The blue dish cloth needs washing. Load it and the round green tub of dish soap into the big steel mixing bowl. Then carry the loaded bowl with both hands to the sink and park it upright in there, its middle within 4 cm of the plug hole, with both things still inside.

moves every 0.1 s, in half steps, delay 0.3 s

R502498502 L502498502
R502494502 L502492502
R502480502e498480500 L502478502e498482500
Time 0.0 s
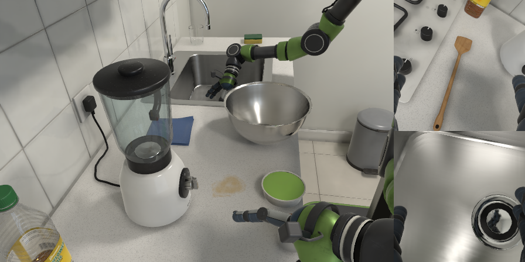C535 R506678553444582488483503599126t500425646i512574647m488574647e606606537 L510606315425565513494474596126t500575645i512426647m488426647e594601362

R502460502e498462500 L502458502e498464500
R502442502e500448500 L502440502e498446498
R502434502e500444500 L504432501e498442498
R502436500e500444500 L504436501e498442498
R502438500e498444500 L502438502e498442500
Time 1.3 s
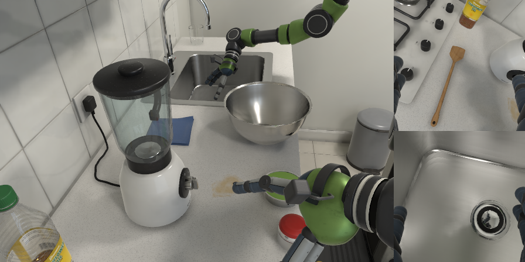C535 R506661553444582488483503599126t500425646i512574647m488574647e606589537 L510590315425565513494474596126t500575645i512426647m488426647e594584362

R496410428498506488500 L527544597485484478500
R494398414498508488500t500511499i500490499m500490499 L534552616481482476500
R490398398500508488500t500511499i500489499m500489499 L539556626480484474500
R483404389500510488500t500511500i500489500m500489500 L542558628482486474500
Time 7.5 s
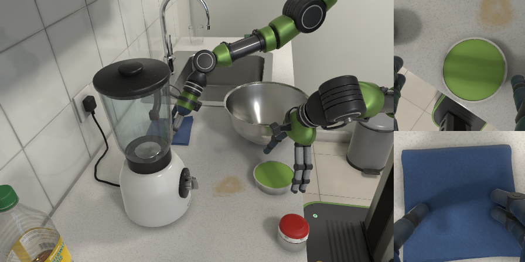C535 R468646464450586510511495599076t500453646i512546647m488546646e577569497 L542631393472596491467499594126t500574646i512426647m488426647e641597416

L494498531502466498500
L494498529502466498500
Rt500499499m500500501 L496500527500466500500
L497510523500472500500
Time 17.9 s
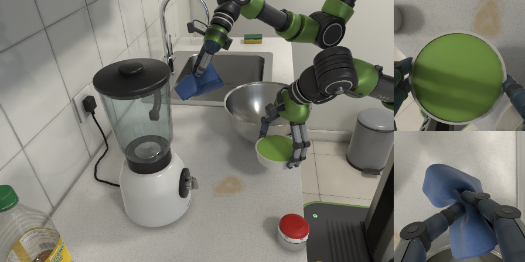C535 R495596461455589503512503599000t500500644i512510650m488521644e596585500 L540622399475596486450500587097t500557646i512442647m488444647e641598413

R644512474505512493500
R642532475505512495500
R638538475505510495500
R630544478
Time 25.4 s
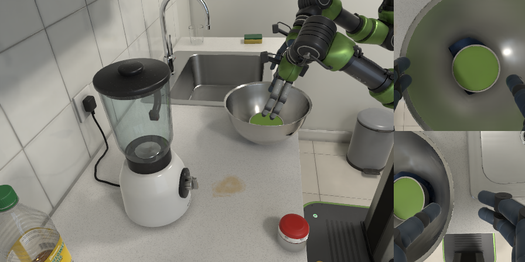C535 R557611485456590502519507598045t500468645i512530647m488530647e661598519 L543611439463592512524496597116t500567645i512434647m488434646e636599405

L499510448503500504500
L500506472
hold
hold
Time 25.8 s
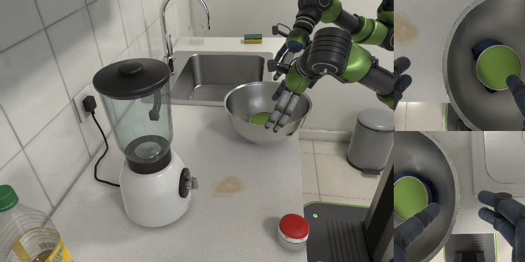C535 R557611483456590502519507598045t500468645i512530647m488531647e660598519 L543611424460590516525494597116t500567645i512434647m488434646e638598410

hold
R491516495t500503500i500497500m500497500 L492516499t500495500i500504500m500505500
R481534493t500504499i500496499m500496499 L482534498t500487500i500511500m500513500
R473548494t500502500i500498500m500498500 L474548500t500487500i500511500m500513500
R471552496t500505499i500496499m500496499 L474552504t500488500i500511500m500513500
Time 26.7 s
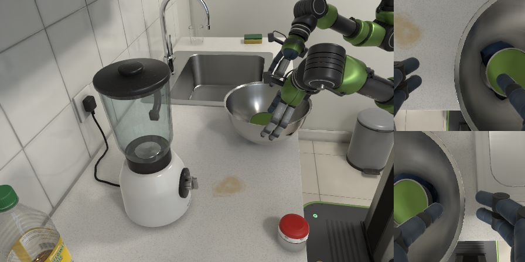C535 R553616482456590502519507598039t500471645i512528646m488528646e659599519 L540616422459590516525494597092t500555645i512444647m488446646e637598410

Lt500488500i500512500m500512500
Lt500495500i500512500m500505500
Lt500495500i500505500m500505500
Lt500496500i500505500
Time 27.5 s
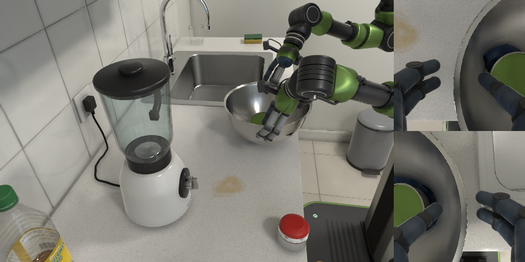C535 R550622482456590502519507598040t500471646i512528646m488528646e658599519 L537623423459590516525494597044t500531645i512469647m488470646e637598410

Rt500505500i500496500m500495500 Lt500496500i500505500m500505500
Rt500505500i500496500m500495500 Lt500496500i500505500m500504500
Rt500505500i500496500 Lt500496500i500505500m500504500
Rt500505500i500496500m500495500 Lt500496500i500505500m500504500
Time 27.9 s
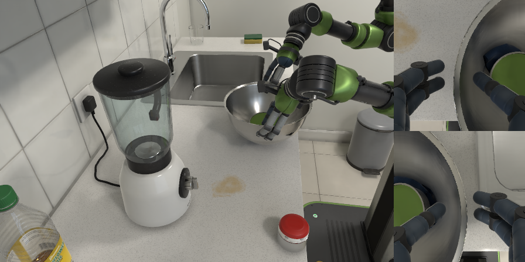C535 R550622482456590502519507598032t500476646i512524646m488524646e658599519 L537623423459590516525494597032t500525645i512475647m488476646e637598410

Rt500505500i500496500m500496500 Lt500496500i500505500m500504500
Rt500505500i500496500m500496500 Lt500496500i500505500m500504500
Rt500505500i500496500m500495500 Lt500496500i500505500m500504500
Rt500505500i500496500 Lt500496500i500505500m500504500
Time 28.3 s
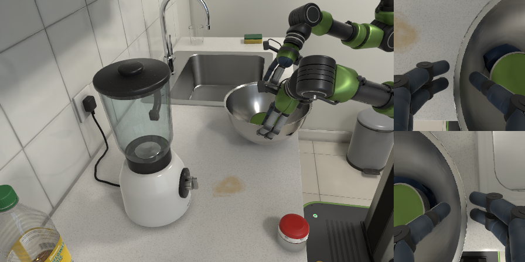C535 R550622482456590502519507598021t500481646i512520646m488519646e658599519 L537623423459590516525494597022t500520645i512480647m488480646e637598410

Rt500505500i500496500m500495500 Lt500496500i500505500m500504500
Rt500505500i500496500m500495500 Lt500496500i500505500m500504500
Rt500500499i500496500m500495500 Lt500501500i500505500m500505500
Rt500499499i500496500m500495500 Lt500501500i500505500m500505500
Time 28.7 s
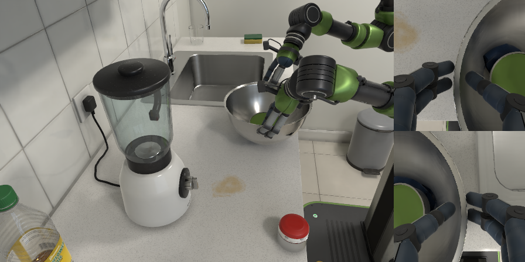C535 R550622482456590502519507598010t500488646i512515646m488514646e658599519 L537623423459590516525494597012t500515645i512486647m488485646e637598410

Ri500496501m500500499 Li500505500m500505500
Ri500496500m500500499 Li500504500m500505500
R502500500i500495500 Lt500498499i500502499m500502499
Rt500505498i500496498m500495499 L502500500t500488495i500508496m500508496
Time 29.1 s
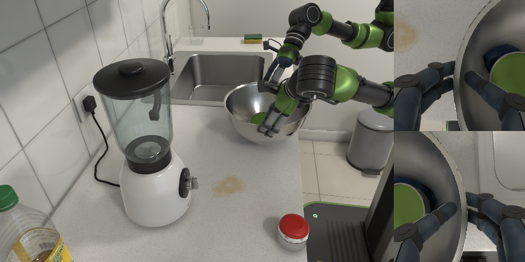C535 R550622482456590502519507598005t500488645i512511646m488510647e658599519 L537623423459590516525494597006t500514645i512492647m488490646e637598410

Rt500515493i500489494m500487495 Lt500480491i500515493m500514493
Rt500523487i500483490m500480491 Lt500479490i500516492m500516492
Rt500524486i500482490m500478489 Lt500483492i500513494m500515493
hold
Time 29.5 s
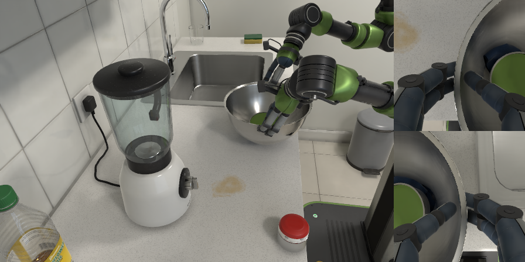C535 R550622482456590502519507598004t500488645i512507647m488510646e658599519 L537622423459590516525494597003t500514645i512495647m488493646e637598410

Rt500523487i500483491
R502498500 L502498500
R502488502 L502490502
R501478506 L501478506
R499466508 L499466508
R499458510 L499458510t500481490i500515492m500517491
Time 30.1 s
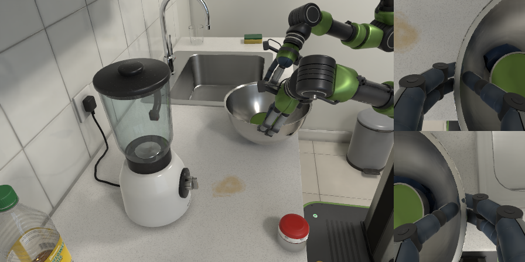C535 R550622482456590503519506598000t500490644i512506646m488509646e658599519 L537622423459590516525494597000t500512645i512496646m488493646e637598410

R499458510 L499456510t500478489i500517491m500519490
R501458510 L501460510t500476487i500518490m500521489
R501470508m500477488 L501470508
hold
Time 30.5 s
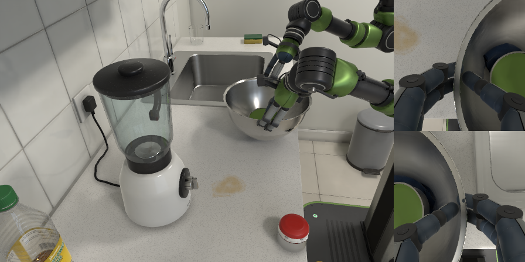C535 R550618483456590503519506598000t500491644i512506646m488509647e657599518 L536618424459590516525494597000t500512644i512496646m488493646e635599410

hold
hold
hold
R497496521i500484492 L497496521
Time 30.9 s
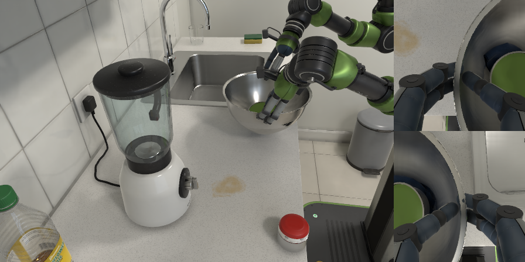C535 R549614485456590503519506598000t500490644i512505645m488509647e655599517 L536614425459590516525494597000t500511644i512496646m488493646e633599409

R490496544 L490496544
R482496577 L480498577
R475498600 L473498601
R470498621 L470498621
R466498632 L468496632
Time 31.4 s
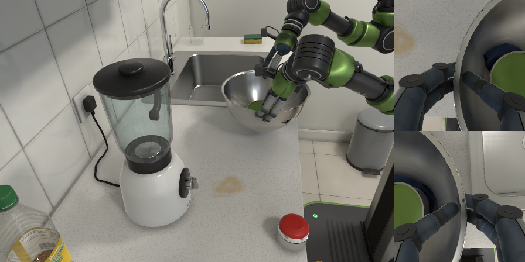C535 R549614487456590503519506598000t500490644i512506646m488509647e654599517 L535614427459590516525494597000t500511644i512496646m488493646e633599408

R465498640i500485492m500476487 L467496640
R465496640 L465496642
R465496642 L465498642
R465496640 L465496642
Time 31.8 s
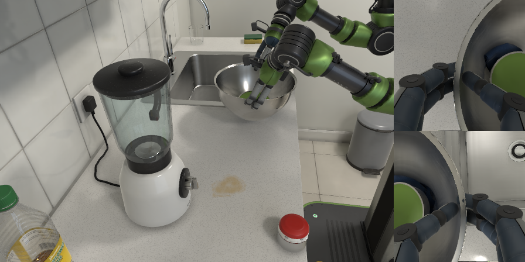C535 R543614506456590502518507598000t500490644i512505646m488509647e651600515 L530614447459590515525495597000t500511644i512497646m488493646e627600406

R463496640 L465496642m500522488
R463496640 L463496640
R463496640 L463498640
R463498640 L461498641
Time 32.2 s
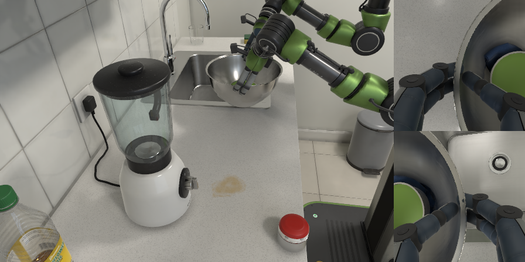C535 R537614528456590502518507598000t500490644i512505646m488509647e641600516 L524614469459590515524495597000t500511644i512496646m488493646e616600409

R462498638 L461498641
R462498638 L460498639
R460498637 L460498639
R458498637 L458500637
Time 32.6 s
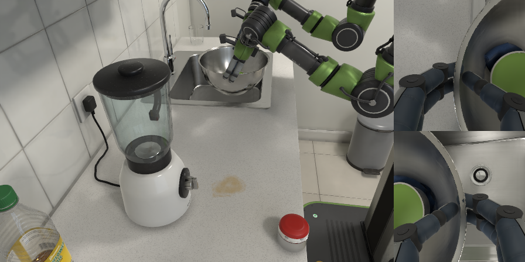C535 R531614548456590502518507598000t500490644i512505646m488509647e629598524 L518614488459590515525495597000t500511644i512497646m488493646e604598419

R456500635t500522488i500486493m500475486 L456502637
R456508633 L456508633
R459528625 L457528625
R463552610 L461552610
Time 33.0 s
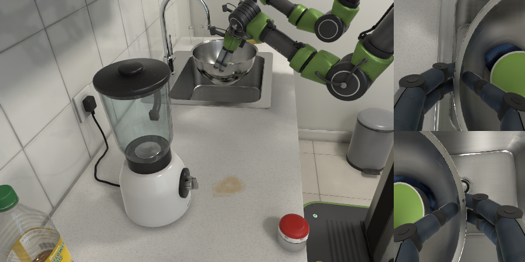C535 R524615573456590502518507598000t500490644i512505646m488509647e618594536 L511615513459590515524495597000t500511644i512496646m488493646e593592431

R473582580 L471584581
R482606549 L483608551
R493616521 L493618521
R501616504 L499616504
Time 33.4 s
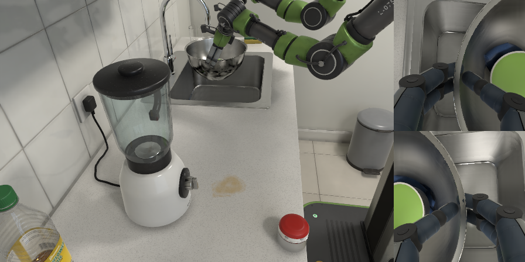C535 R517620593456590502518507598000t500490644i512505646m488509647e608586549 L503621533459590515525495597000t500511644i512496646m488493646e583584445

R504604497 L502604498
R503592495 L503594495
R503578495 L503578495
R503562495 L503564495
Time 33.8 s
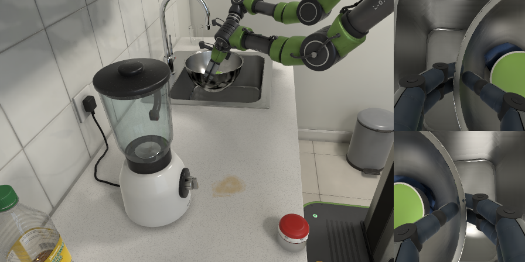C535 R515639598456590502518507598000t500490644i512505646m488509647e605583553 L501639538459590515525495597000t500511644i512496646m488493646e580580450

R503540495i500486494m500474485 L503540495
R503518495 L503520495
hold
hold
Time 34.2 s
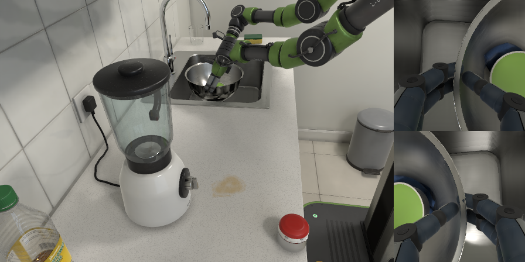C535 R515652597456590502519507598000t500490644i512505646m488509647e604581554 L502652538459590516525494597000t500511644i512496646m488493646e578577452

Lt500477488m500523487
hold
hold
hold
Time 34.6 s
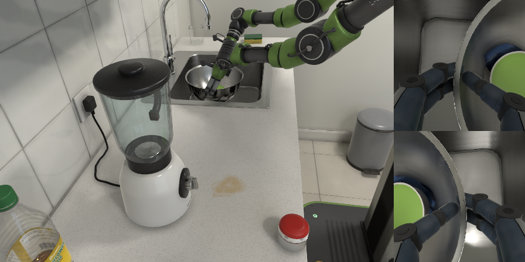C535 R515653597456590503519506598000t500490644i512505646m488509647e603581555 L502654538459590516525494597000t500511644i512496646m488493646e577576452

R501492496 L503494495
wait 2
R503494495 L503494495
Ri500487493m500474483
hold
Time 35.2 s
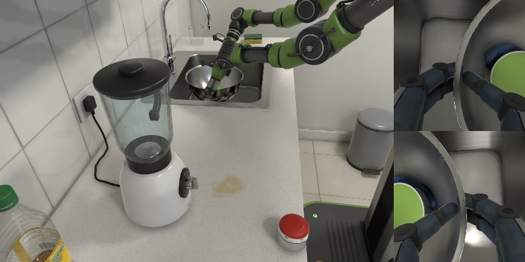C535 R515653597456590503519506598000t500490644i512505646m488509647e603581555 L502654538459590516525494597000t500511644i512496646m488493646e577576452

hold
R501498496 L504500497
R501512496e495514505 L504512497e496514503
R501530496e495532505 L504530497e496532503
R504548497e495548505 L504548497e496548503
R504554497e495552505 L502554498e496554503
R502548498e497552505 L502548498e496554503
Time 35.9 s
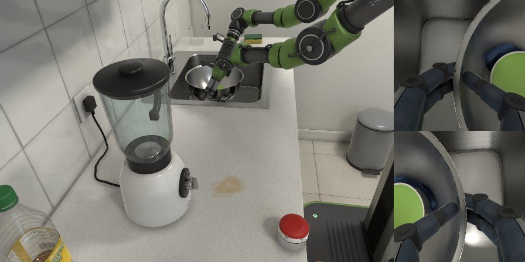C535 R515654597456590503519506598000t500490644i512505646m488509646e603581555 L502654538459590516525494597000t500511644i512496646m488493646e577577452

R502532498e495536505 L502532498e496538503
hold
hold
hold
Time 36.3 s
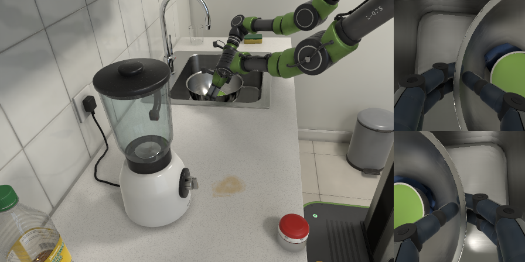C535 R515662597456590503519506598000t500490644i512505646m488509646e603589555 L502663538459590516525494597000t500511644i512496646m488493646e577585452

Ri500488494m500473483
R503500495 L504500497
R502504498e497504505 L504504497e498506502
R501508496e495508505 L504508497e496510503
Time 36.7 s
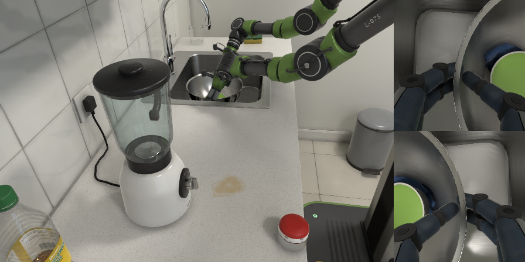C535 R515664597456590503519506598000t500490644i512505646m488509646e603592555 L502665538459590516525494597000t500511644i512496646m488493646e577588452

hold
L505508495
R503504495
hold
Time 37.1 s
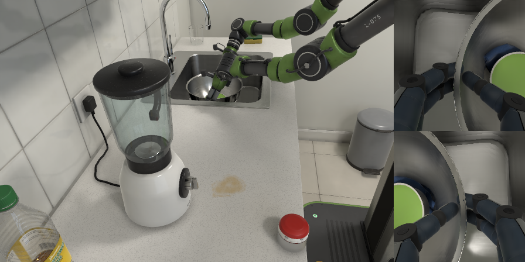C535 R515665597456590503519506598000t500490644i512505646m488509646e603593555 L501665538459590516525494597000t500512644i512497646m488493646e577589452

hold
R503506495t500515492i500491496m500480489 L505510495t500484492i500512494m500517491
Rt500505498i500497499m500494497 Lt500495498i500504498m500505498
Rt500499500i500501500m500501500 Lt500501500i500499500m500499500
Rt500498500i500502500m500502500 Lt500502500i500498500m500498500
Rt500497500i500503500m500504500 Lt500503500i500497500m500496501
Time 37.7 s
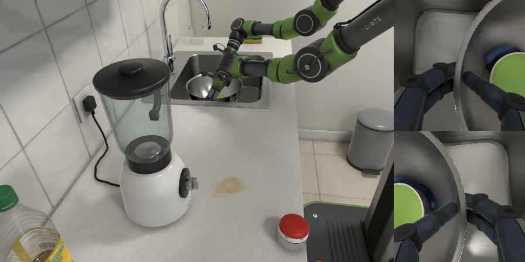C535 R515665597455589503519506598000t500490644i512506646m488509646e603594555 L501665538459590516525494597000t500512644i512497646m488493646e577589452

Rt500496500i500505500m500505501 Lt500504500i500495500m500494501
Rt500485501i500516500m500516501 Lt500514500i500482500m500482501
Rt500479501i500523500m500525501 Lt500521500i500475500m500472501
Rt500483501m500523500 Lt500516500i500478500m500476500
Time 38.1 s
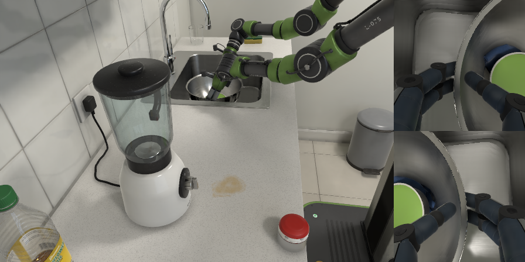C535 R515665597455589503519506598005t500488644i512508646m488510645e603593555 L501665538459590516525494597004t500515645i512494646m488492645e577589452

Ri500512500m500511500 Lt500507500i500487500m500488500
Rm500501500 Lm500498500
hold
R504490497 L504490497
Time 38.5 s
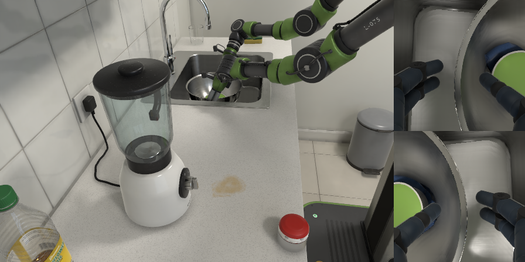C535 R515666597456590502519507598048t500468645i512530646m488535646e603594555 L502667538459590516525494597049t500534645i512470646m488466646e577590452

R512464496 L511464494
R523430493 L520430487
R536398485 L533398473
R547378473 L539378460
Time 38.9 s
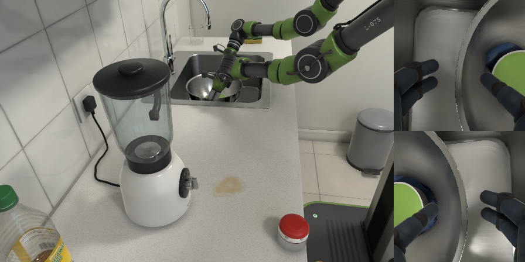C535 R515666597456590502519507598050t500466646i512533646m488533646e603594555 L502666538459590516525494597050t500534645i512467646m488466646e577590452

R552374465 L542374452
R549380461 L538380450
R543394464 L532394455
R536414469 L527414462
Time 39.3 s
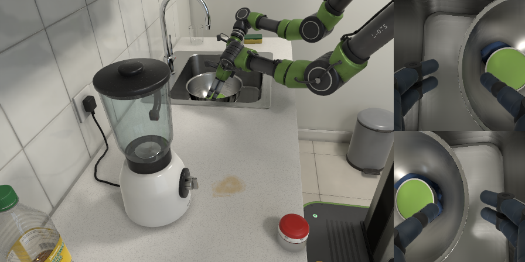C535 R520651595456590503519507598050t500466646i512533646m488533646e609599550 L506651534459590517525494597050t500534645i512467646m488467646e584597446

R523442479 L519442473
hold
hold
hold
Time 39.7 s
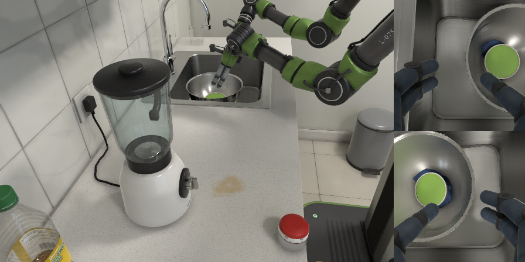C535 R526636590455589503519506598050t500466646i512533646m488533646e614603546 L511636528459590517525493597050t500534645i512467646m488467646e589601440

R502498498
hold
hold
hold
